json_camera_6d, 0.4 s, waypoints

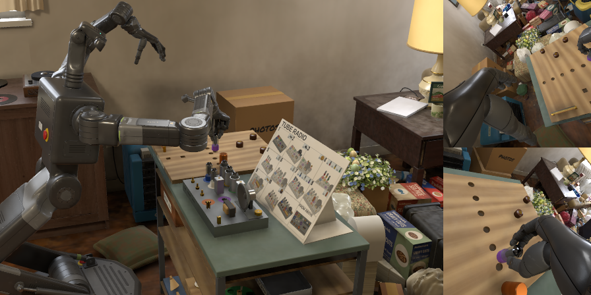R -26 -46 2342, -1 92 39, 51 -33 80, 18, tips 15 29 124, 23 62 125, 6 63 125, -10 42 56, -22 42 51. L -294 -360 2382, -1 92 39, -88 18 -44, 96, tips 15 12 123, 21 -106 124, 4 -106 125, -13 -107 122, -28 -104 102. Base. Camera 1006, 1 -92 -39
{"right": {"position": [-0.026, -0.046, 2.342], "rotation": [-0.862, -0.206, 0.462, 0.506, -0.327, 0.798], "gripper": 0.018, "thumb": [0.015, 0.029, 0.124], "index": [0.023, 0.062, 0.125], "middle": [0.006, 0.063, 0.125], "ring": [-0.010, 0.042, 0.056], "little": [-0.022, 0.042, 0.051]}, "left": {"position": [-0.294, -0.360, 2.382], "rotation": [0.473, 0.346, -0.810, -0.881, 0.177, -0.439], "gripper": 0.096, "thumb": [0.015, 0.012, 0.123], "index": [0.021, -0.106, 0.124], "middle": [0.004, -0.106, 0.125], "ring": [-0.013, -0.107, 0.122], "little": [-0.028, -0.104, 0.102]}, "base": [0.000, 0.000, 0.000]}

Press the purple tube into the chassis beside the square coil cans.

{"right": {"position": [-0.035, -0.056, 2.256], "rotation": [-0.861, -0.206, 0.464, 0.508, -0.331, 0.795], "gripper": 0.003, "thumb": [0.016, 0.052, 0.116], "index": [0.021, 0.051, 0.121], "middle": [0.006, 0.051, 0.120], "ring": [-0.011, 0.043, 0.055], "little": [-0.022, 0.042, 0.051]}, "left": {"position": [-0.294, -0.360, 2.380], "rotation": [0.473, 0.348, -0.810, -0.881, 0.177, -0.439], "gripper": 0.096, "thumb": [0.015, 0.012, 0.123], "index": [0.021, -0.106, 0.124], "middle": [0.004, -0.106, 0.125], "ring": [-0.013, -0.107, 0.122], "little": [-0.028, -0.104, 0.102]}, "base": [0.000, 0.000, 0.000]}
